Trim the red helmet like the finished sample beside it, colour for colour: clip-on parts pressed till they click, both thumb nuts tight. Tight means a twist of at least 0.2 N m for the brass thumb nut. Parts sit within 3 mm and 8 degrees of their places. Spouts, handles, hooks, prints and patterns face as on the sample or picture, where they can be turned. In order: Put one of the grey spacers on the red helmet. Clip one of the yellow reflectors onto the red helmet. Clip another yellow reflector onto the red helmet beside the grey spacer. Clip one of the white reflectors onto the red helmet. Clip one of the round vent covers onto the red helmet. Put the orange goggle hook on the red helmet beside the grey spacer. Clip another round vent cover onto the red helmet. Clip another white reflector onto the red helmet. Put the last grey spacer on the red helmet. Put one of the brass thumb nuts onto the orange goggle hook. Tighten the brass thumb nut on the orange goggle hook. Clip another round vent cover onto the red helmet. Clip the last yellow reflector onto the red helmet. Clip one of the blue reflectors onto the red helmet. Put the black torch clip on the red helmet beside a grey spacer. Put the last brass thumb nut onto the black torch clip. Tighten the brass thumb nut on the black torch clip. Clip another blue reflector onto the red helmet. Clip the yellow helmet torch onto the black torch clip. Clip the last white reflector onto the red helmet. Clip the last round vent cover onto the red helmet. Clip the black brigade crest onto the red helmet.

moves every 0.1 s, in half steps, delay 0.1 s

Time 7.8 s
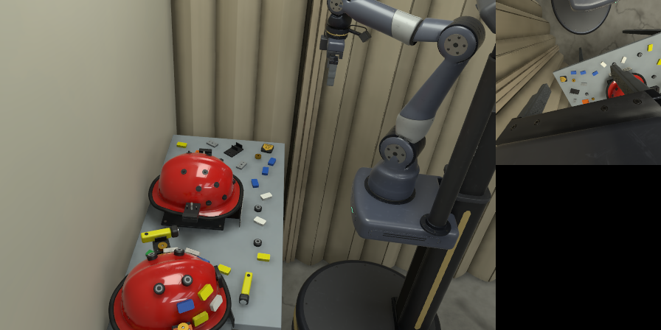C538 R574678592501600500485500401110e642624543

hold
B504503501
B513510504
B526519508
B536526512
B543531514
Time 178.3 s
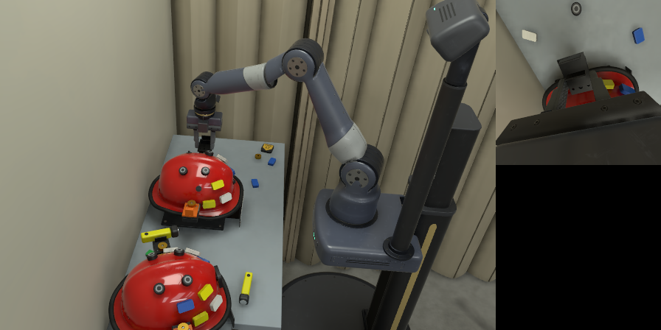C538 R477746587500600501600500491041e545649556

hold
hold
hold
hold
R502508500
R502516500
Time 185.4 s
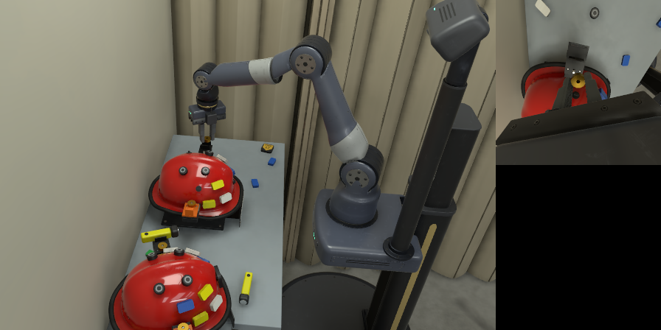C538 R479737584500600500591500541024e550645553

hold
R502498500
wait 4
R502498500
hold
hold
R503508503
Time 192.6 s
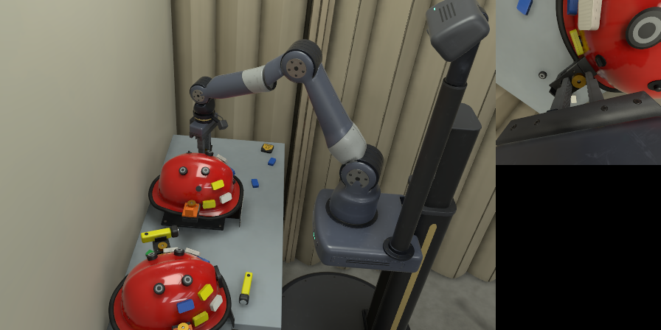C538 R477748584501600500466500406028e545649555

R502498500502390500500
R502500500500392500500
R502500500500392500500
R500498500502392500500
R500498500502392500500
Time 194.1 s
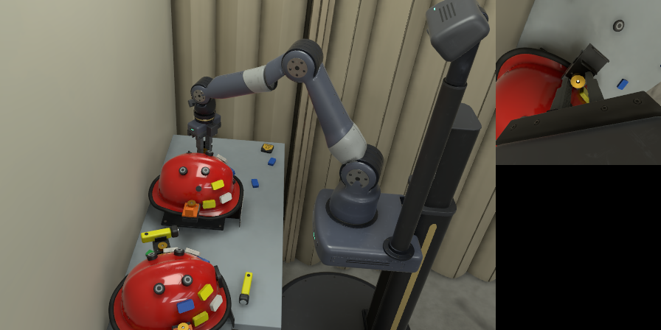C538 R477748584499600500562500578028e545648555

hold
R502500498500500500472
hold
hold
hold
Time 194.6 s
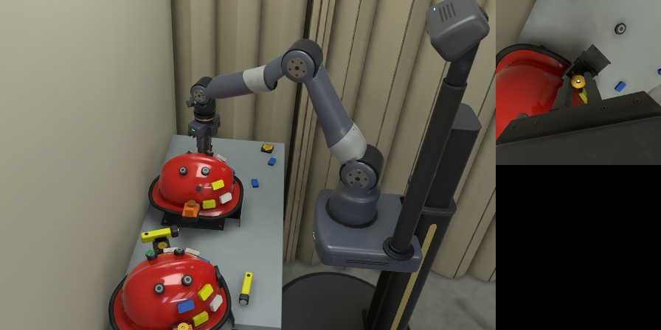C538 R477748584499600500560500580023e545648554

hold
hold
R502498502500546500500
R502498502500590500500
R502498502500606500500
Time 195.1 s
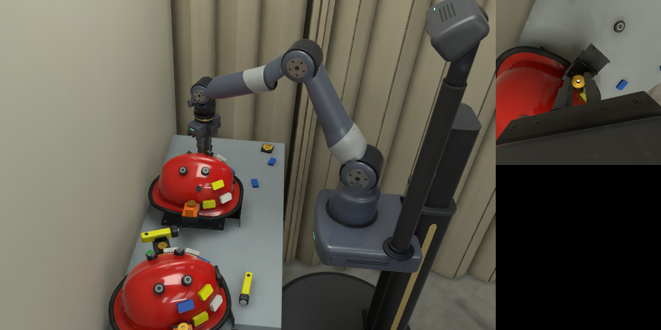C538 R477748584499600500576500565022e545648554

R502498502500610500500
R502498502500610500500
R502498502500612500500
R502498502500610500500
R502498502500612500500
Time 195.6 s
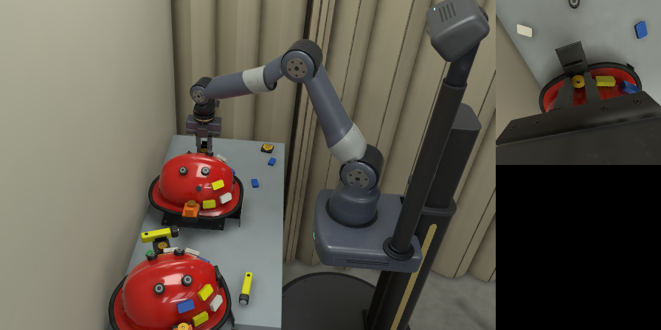C538 R477748584500600501595500470022e545648554

R503498503500610500500
R503498503500612502500
R503498503498610502500
R503498503498610500500
R504498501498610500500
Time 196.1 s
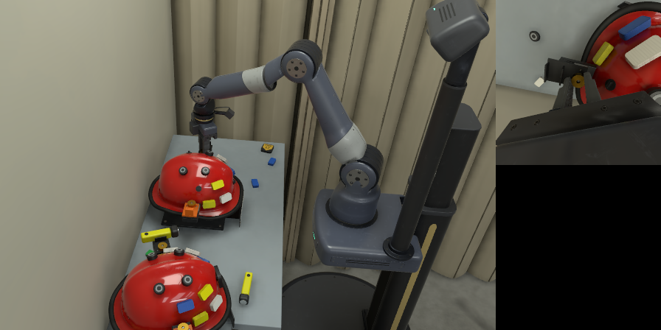C538 R477748584500600501535500406022e545648554

R504498501500612500500
R504498501498610500500
R504498501498610500500
R504498501498610500500
R504498501498610500500
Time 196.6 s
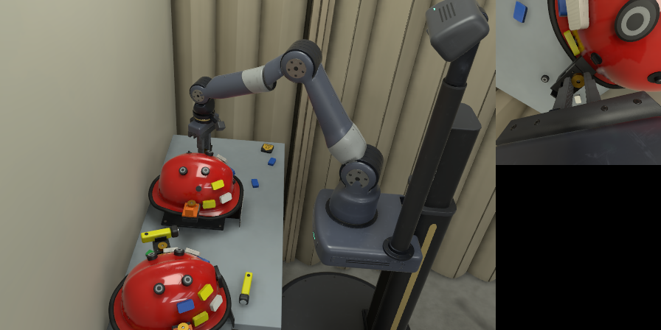C538 R477748584501600500439500421022e545649555

R504498501500610500500
R504498501500610500500
R502498500498612500500
R502498500498612500500
R502498500500610500500
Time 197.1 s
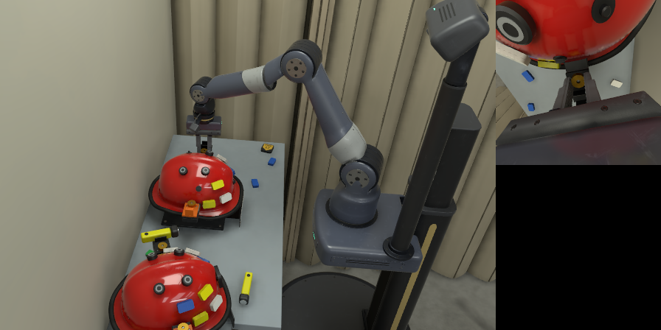C538 R477748584500600499401500510022e545649555

R502498500500610500500
R502498500500608502500
R502498500500610502500
R502498500498608500500
R502498500498602500500
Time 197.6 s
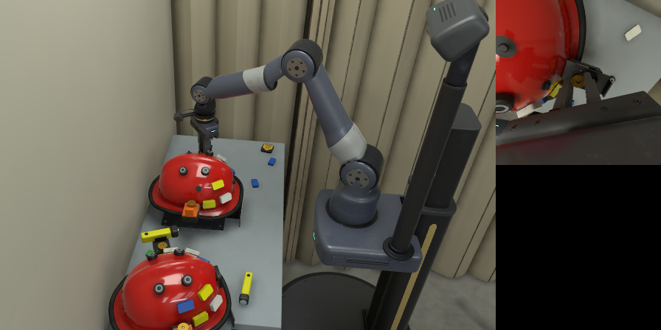C538 R477748584499600500466500594022e545648555

R502498500500578500500
R502498500500548500510
R502498500500520500506
R502498500500506500500
hold
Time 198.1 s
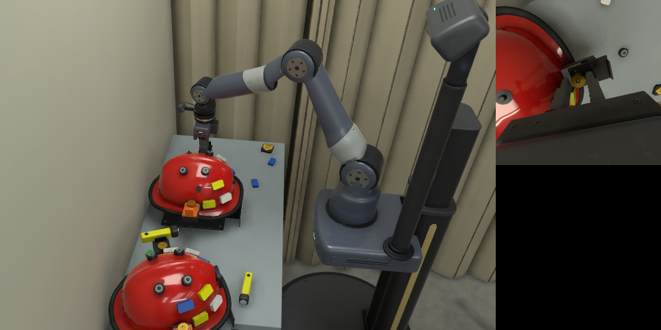C538 R477748584499600500516500599031e545648555

hold
hold
R502500500500454500500
R502500500500410500500
R502500500500394500500
R502500500500392500500
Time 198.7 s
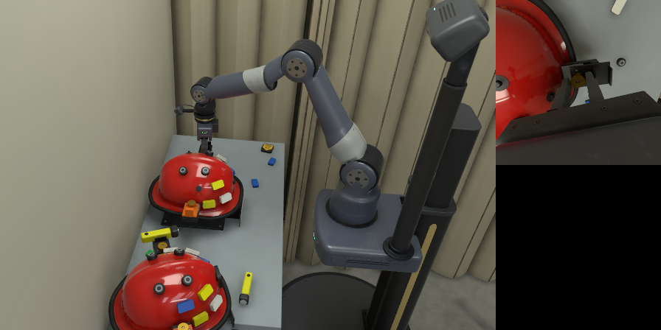C538 R477748584500600500483500599028e545648555

R502498500500390500500
R502498498500392500500
R502498498500392500500
R502500500500392500500
R502500500502390500500
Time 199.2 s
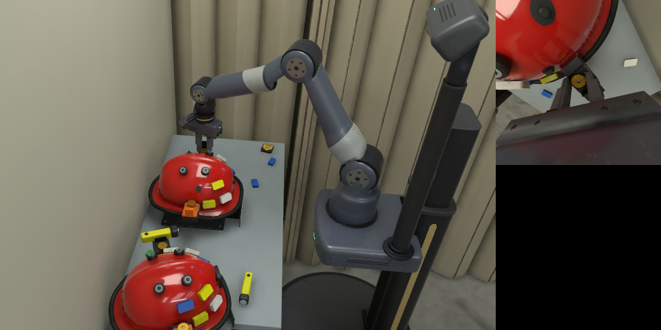C538 R477748584500600499408501539028e545649555

R502500500502392500500
R502498498500392500500
R502498500500390500500
R502498500500390500500
R502498500500390500500
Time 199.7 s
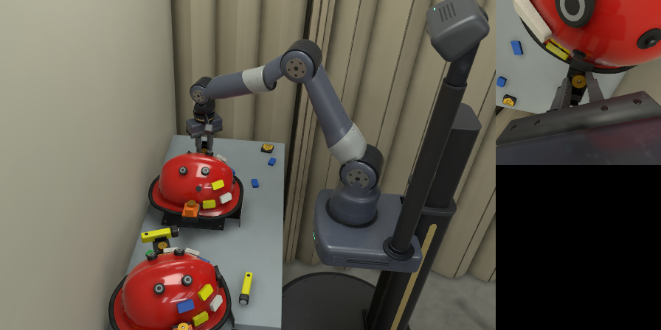C538 R477748584501600500418500442028e545649555

R500500500500392500500
R500500500500392500500
R502498500502390500500
R502498500502392500500
R502498498500392500500
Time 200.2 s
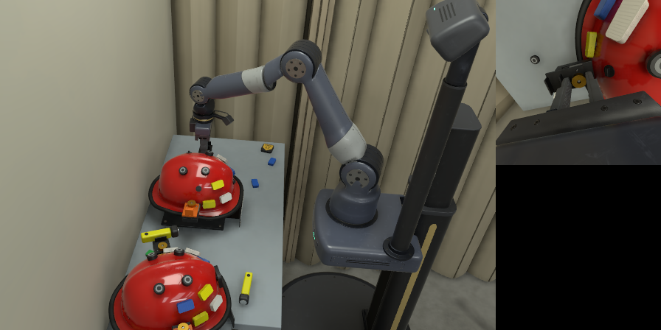C538 R477748584501600500507500400028e545649555

R502500500500392500500
R502498500502392500500
R502498500502390500500
R500498500500390500500
R500500500500392500500
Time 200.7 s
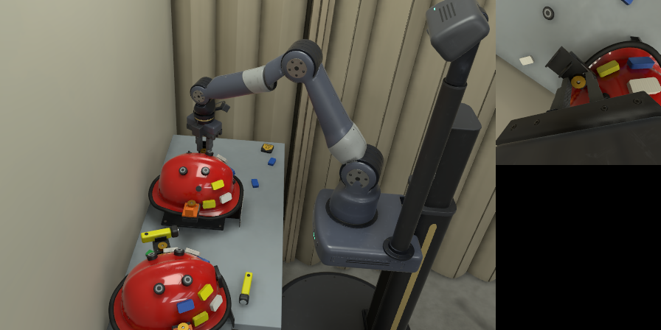C538 R477748584500600501588500453028e545648554

R502500500502392500500
R502498498502392500500
R502498498500392500500
R502498500500396500500
R502498500500422500500
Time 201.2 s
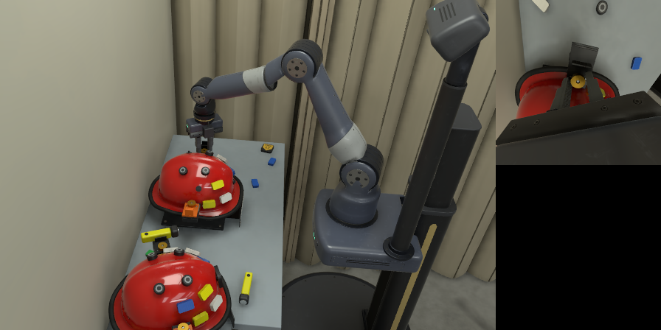C538 R477749584500600501582500558028e545648555

R500498500500452500500
R500498500500478500500
hold
hold
R502500500500500502472
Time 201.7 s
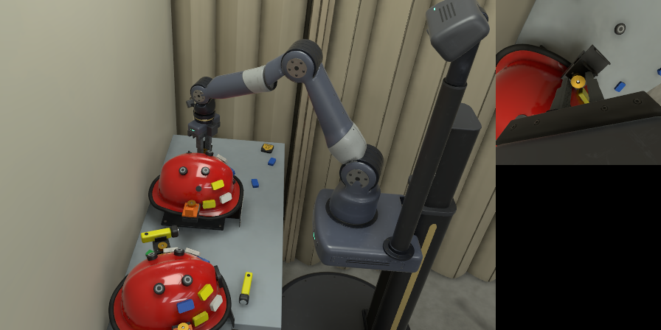C538 R477748584500600500560500580028e545648555

hold
hold
hold
hold
hold
R502498500500546500500
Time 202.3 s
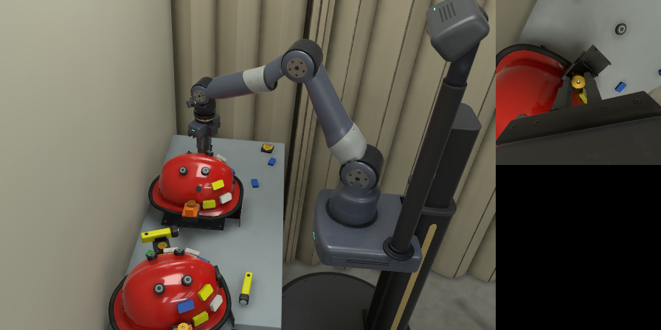C538 R477749584499600500560501580023e545648555

R502498502500590500500
R502498502500606500500
R502498502500610500500
R502498502500608500500
R504498501500608500500
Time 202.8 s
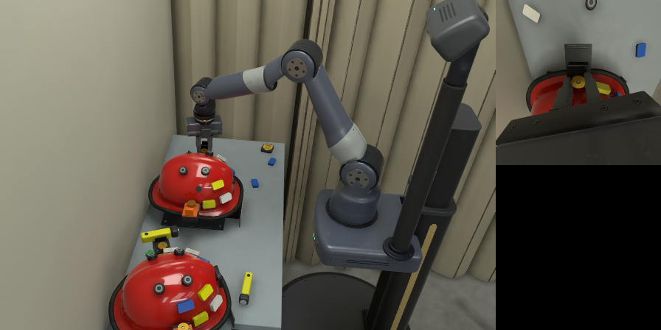C538 R477749584499600501599500510023e545648554

R504498501500610502500
R504498501498608502500
R504498501498610502500
R504498501500608500500
R504498501500610500500
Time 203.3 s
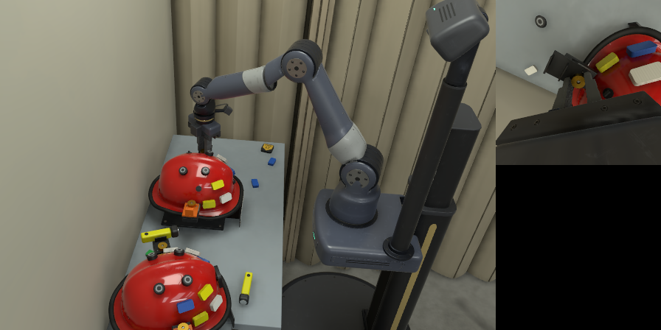C538 R477749584500600501561501421023e545648554

R504498501498608500500
R504498501498608500500
R502498500498610500500
R502498500498610500500
R502498500498610500500
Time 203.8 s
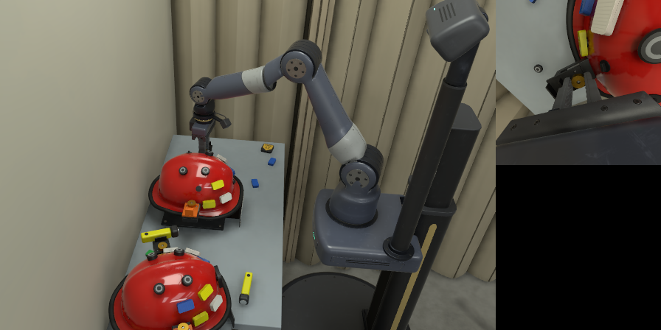C538 R477749584501600500456501410023e545649555

R502498500498610500500
R502498500498610500500
R502498500500610500500
R502498500500610502500
R502498500500608502500
